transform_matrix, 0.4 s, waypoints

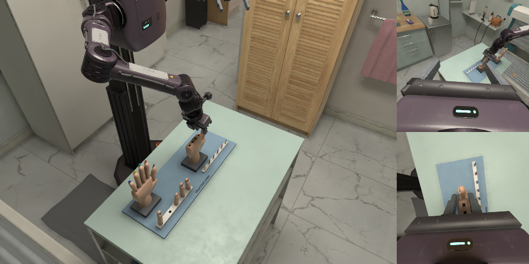R 493 -181 169, 3 34 -94, 99 -11 0, 29. L 416 218 518, 64 -65 -41, -69 -72 5, 110. Base. Camera 968 -987 1107, -36 60 -71, 86 52 0
right matrix: 0.101 0.994 0.034 0.493 0.935 -0.107 0.339 -0.181 0.340 -0.003 -0.940 0.169; gripper: 0.029
left matrix: 0.327 -0.691 0.645 0.416 -0.252 -0.721 -0.646 0.218 0.911 0.049 -0.410 0.518; gripper: 0.110
base: 0.000 0.000 0.000

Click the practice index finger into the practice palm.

right matrix: 0.674 0.705 0.220 0.505 0.669 -0.710 0.223 -0.219 0.313 -0.003 -0.950 0.191; gripper: 0.037
left matrix: 0.327 -0.691 0.645 0.415 -0.253 -0.721 -0.645 0.217 0.911 0.048 -0.411 0.518
